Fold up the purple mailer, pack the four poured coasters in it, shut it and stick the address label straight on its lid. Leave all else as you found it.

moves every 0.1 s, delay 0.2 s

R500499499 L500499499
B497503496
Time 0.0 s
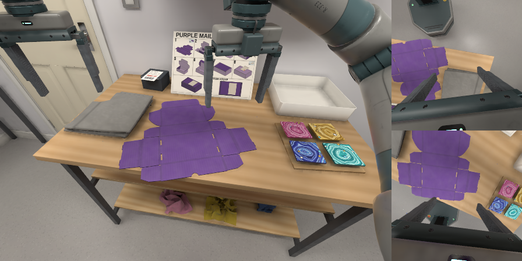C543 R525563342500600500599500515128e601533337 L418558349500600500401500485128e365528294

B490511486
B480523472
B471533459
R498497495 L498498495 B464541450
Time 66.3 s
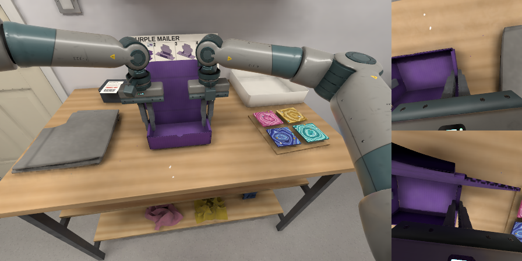C543 R511606372500600500599500513008e590545343 L459606365500600500401500488008e394520313

R500509505 L500510505
hold
L499503501
hold
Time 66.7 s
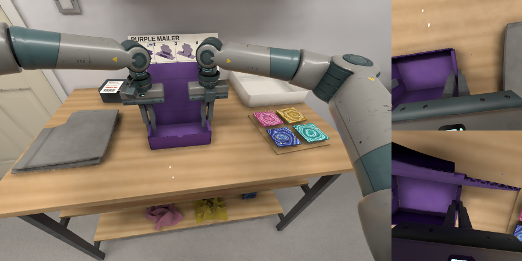C543 R511609374500600499599500512008e589547343 L459609367500600500401500488008e394522314

hold
R499502500501500500514
R499502500500500500507
R500501500
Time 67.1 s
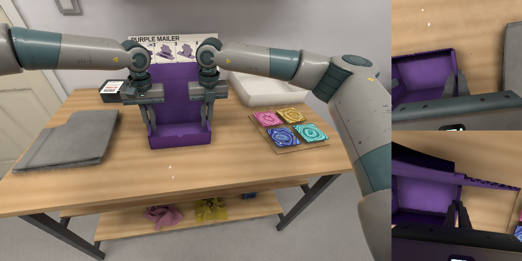C543 R510609374500600500599500512022e589547343 L458609367500600500401500488008e394523314

hold
R500487499
R500467499
R497455497501502503500
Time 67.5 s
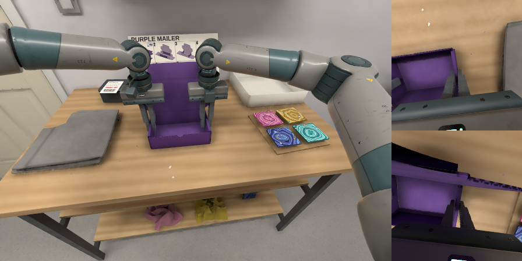C543 R510609374500600499599500512015e589547343 L459608367500600500401500488008e394522314

R491457494501505509500
R486470491502508514500
R481483489502510518500
R479491488502512520500
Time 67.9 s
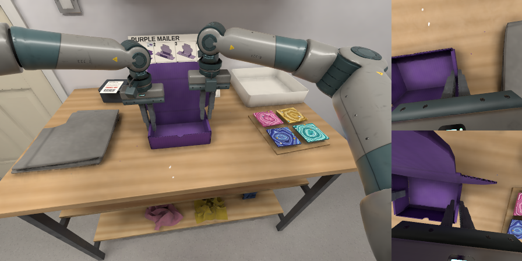C543 R509597373493600501599507509015e591542342 L459608368500600500401500488008e395522314

R478495487501512522500
R478495487501512522500
R478495487501512523500
R478494488502513522500
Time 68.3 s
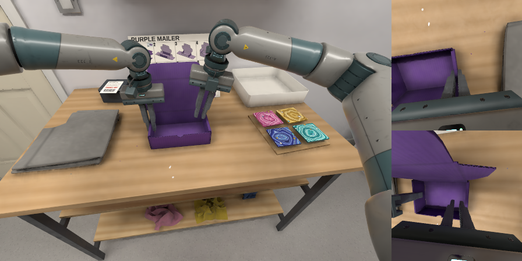C543 R502595370473596505596528497015e599547339 L458608368500600500401500488008e394522314

R479495488502513522500e525520489
R478494488502512522500e524521489
R478495488501512522500e523521489
R475494488502512523500
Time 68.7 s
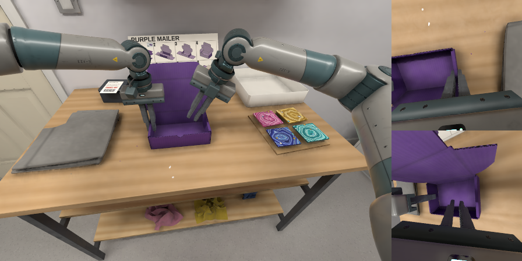C543 R495594366453587512586549485015e607553336 L458609368500600500401500488008e394523314

R472494488502512523500
R465495488502512522500
R456497487501512522500
R446499486501512522500
